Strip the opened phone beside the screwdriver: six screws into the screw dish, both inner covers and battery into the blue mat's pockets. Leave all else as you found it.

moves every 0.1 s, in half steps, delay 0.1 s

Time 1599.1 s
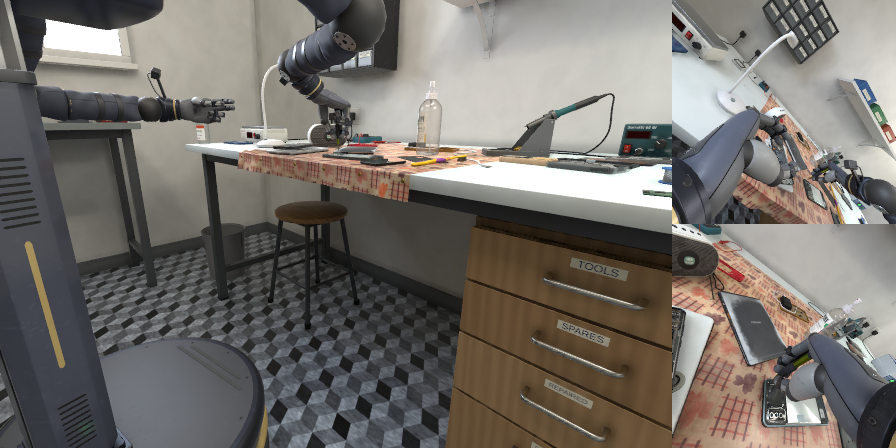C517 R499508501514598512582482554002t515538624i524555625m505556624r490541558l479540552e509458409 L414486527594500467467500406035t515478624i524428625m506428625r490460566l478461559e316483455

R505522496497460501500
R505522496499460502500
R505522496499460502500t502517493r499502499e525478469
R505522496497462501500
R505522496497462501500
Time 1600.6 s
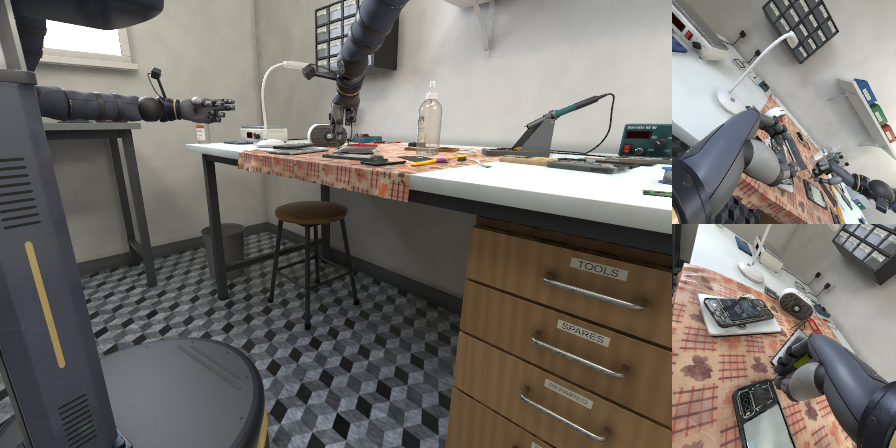C517 R500508500496598518487482597002t515538624i524554625m505556624r490543556l478541551e525430400 L414486527594500467467500406035t515478624i524428625m506428625r490460566l478461559e316483455

R499522497497484501500
R504524500496488500500e493486526
R504522500496488500500e499552480
R503522495497478501500e497582460
R506522494499470502500
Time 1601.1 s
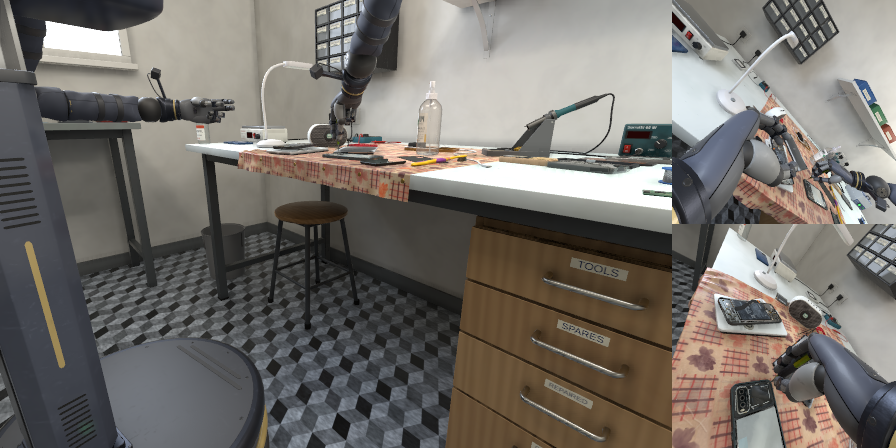C517 R500508501494598516474483595002t515537624i524554625m505555624r490543556l478541551e525424404 L414486527594500467467500406035t515478624i524428625m506428625r490460566l478461559e316483456

R505522496499466502500
R504522498497464501500
R501522498498466499500
R501522498500468500500
R501522498499472502500
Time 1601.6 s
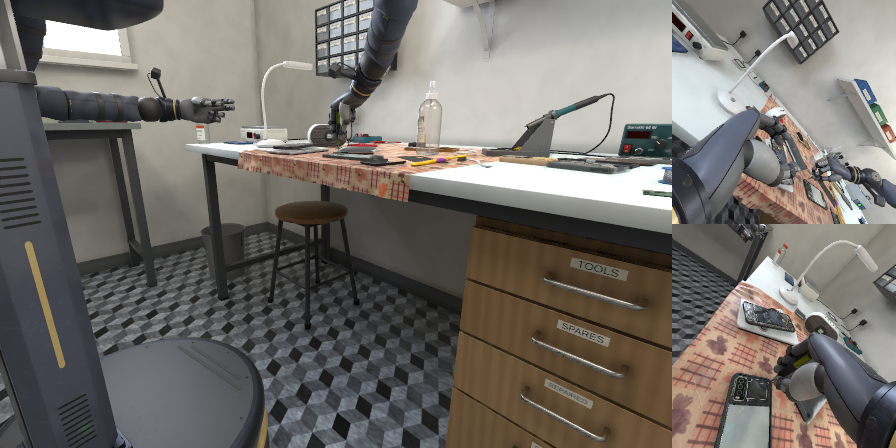C517 R501508500489598514447482583002t515538624i524554625m505555624r490543556l478541551e522438402 L414486527594500467467500406035t515478624i524428625m506428625r490460566l478461559e316483455

R501522498497476501500
R501522498497482501500
R501522498498484499500
R501522498498490499500
hold
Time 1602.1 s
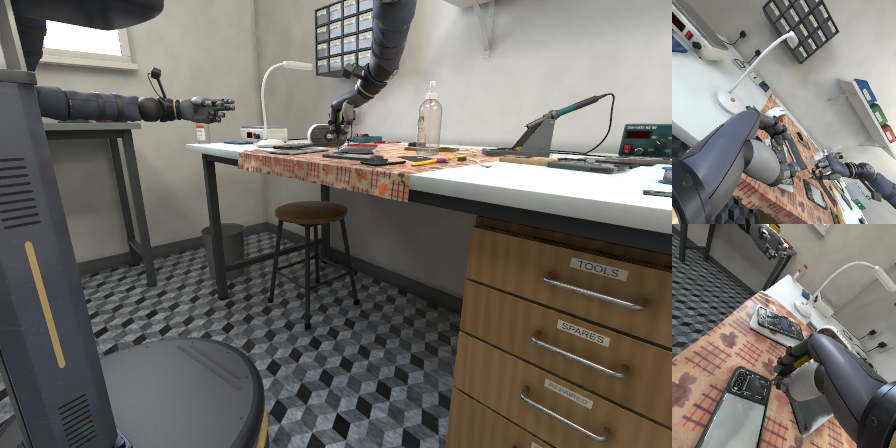C517 R501508500486598512431482570002t515538624i524554625m505555624r490543556l478541551e519441406 L414486527594500467467500406035t515478624i524428625m506428625r490460566l478461559e316483456

R499522497497498501500
hold
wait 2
Rt501512496i498496498m500498498r500499502l500500501
Rt500500499i500505500m501505500r500499504l501498505
Rt500491500i501510500m501510501r501496507
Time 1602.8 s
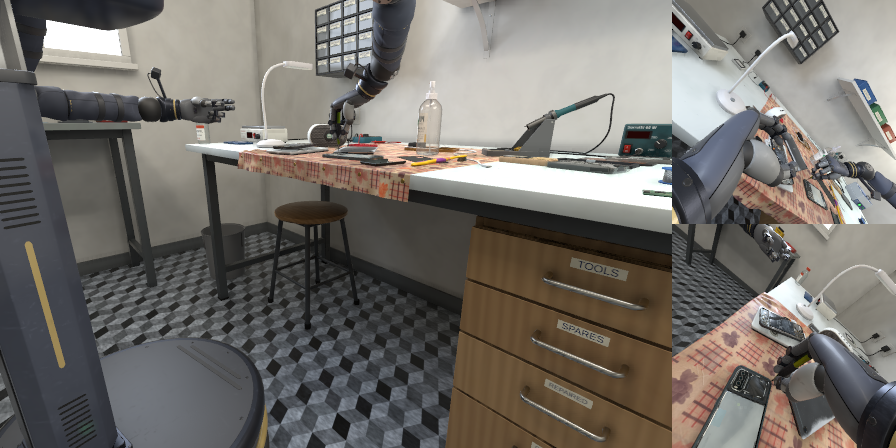C517 R501508500486598512430481569003t515538624i524555625m505556624r490543556l478541551e519441407 L414486527594500467467500406035t515478624i524428625m506428625r490460566l478461559e316483455

Rt500490501i501511501m501510502r500498508l501498506
Rt500491501i500508500r500499505
Rt500496500i499503500r500501503l500500503
Rt500499500m500500499
R500522496498502499500m500499499r500500501
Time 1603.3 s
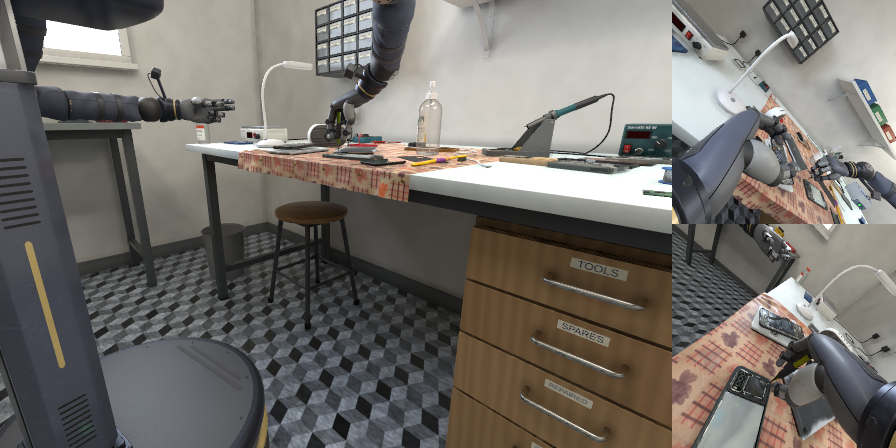C517 R501508501486598512430481569024t515527624i524566625m506566626r490540565l479539559e519441407 L414486527594500467467500406035t515478624i524428625m506428625r490460566l478461559e316483455

R499522497498518499500m500499500
R499522497496536500500e513488473
R499522494496542500500e516480472
R499522494498542499500e514478478
R499524494498542499500e514468490
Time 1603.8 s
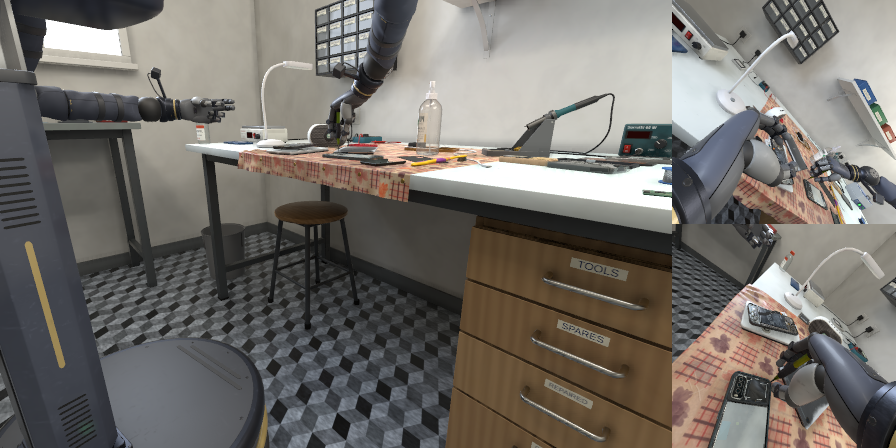C517 R501508501489598514446482583024t515527624i524566625m506565625r490540566l479539559e522438402 L414486527594500467467500406035t515478624i524428625m506428625r490460566l478461559e316483455

R499524494497540501500e512452508
R499524494497532501500e507450519
R499522494497522501500e503466518
R497522493496518502500e500492507
R496524495496518502500e498520492
